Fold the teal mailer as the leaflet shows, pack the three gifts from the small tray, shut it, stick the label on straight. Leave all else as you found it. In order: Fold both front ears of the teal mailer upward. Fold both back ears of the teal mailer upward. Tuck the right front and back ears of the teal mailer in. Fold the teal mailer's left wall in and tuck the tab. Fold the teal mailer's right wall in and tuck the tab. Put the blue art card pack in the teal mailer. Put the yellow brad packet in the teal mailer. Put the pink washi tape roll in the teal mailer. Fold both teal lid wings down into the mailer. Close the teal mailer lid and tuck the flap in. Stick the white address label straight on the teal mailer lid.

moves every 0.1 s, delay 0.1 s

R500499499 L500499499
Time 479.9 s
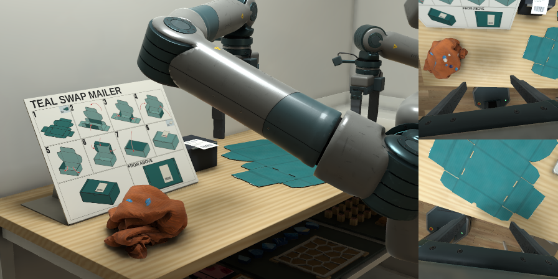C515 R607609681500600500554500584128e688567683 L515587604500600500553500585128e484531526

B499497499
B497489497
R501499499 B493477495
B490466493
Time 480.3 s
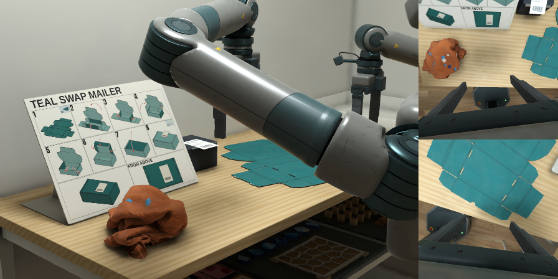C515 R609608682500600500554499584128e689567684 L517587606500600500554500584128e485531527

L504499501 B487455490
B484447488
B482440487
B481437486
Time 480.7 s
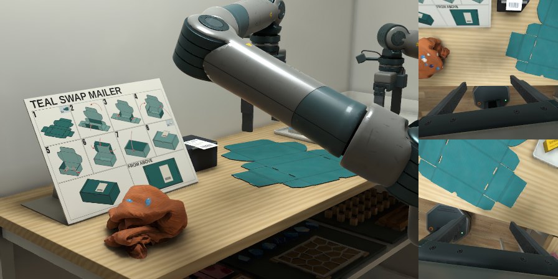C515 R629609696500600500556500583128e707567694 L535587623500600500556500583128e499531543

B480434485
B480434484
B480435485
B482440486
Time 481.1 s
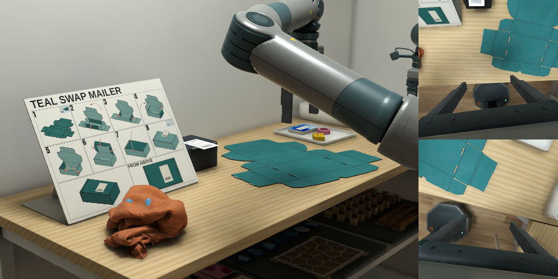C515 R658609714500600500560500580128e735567709 L561587645500600500560500580128e521531566

B484445488
B486453489
B489463491
B492474493
